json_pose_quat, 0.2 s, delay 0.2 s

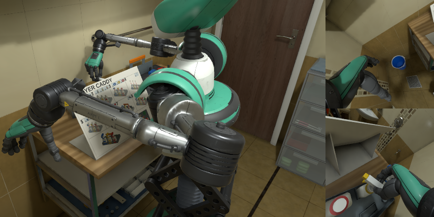R 583 -277 181, -1 0 -100, -5 100 0, 14, tips 17 30 124, 25 59 126, 6 58 124, -10 40 59, -21 40 53. L 301 438 335, -1 0 -100, -100 0 1, 96, tips 15 12 123, 21 -106 124, 4 -106 125, -12 -107 122, -28 -104 102. Base. Camera -162 834 797, 27 -81 -52, -94 -34 4
{"right": {"position": [0.583, -0.277, 0.181], "rotation": [0.007, 0.024, -1.000, 0.000], "gripper": 0.014, "thumb": [0.017, 0.030, 0.124], "index": [0.025, 0.059, 0.126], "middle": [0.006, 0.058, 0.124], "ring": [-0.010, 0.040, 0.059], "little": [-0.021, 0.040, 0.053]}, "left": {"position": [0.301, 0.438, 0.335], "rotation": [0.002, 0.706, -0.708, -0.003], "gripper": 0.096, "thumb": [0.015, 0.012, 0.123], "index": [0.021, -0.106, 0.124], "middle": [0.004, -0.106, 0.125], "ring": [-0.012, -0.107, 0.122], "little": [-0.028, -0.104, 0.102]}, "base": [0.000, 0.000, 0.000]}

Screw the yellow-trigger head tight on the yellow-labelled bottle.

{"right": {"position": [0.572, -0.280, 0.181], "rotation": [0.009, 0.124, -0.992, 0.002], "gripper": 0.000, "thumb": [0.019, 0.066, 0.108], "index": [0.020, 0.038, 0.117], "middle": [0.005, 0.045, 0.117], "ring": [-0.010, 0.041, 0.056], "little": [-0.021, 0.041, 0.052]}}
